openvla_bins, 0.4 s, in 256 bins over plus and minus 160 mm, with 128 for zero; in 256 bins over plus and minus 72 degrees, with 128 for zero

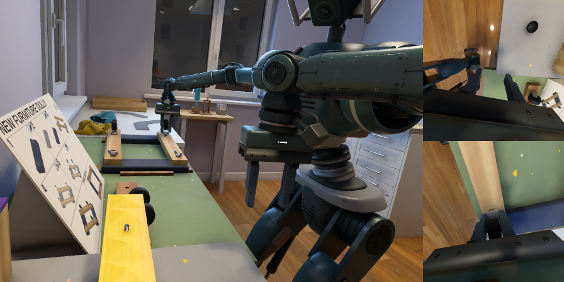R -215 -54 1362, -11 97 23, -95 -4 -31, 26. L 94 99 493, -10 97 23, -98 -6 -17, 49. Base. Camera 370, 11 -97 -23

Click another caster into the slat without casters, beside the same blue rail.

128 133 129 128 128 128 31 128 128 128 128 128 128 114 128 128 128
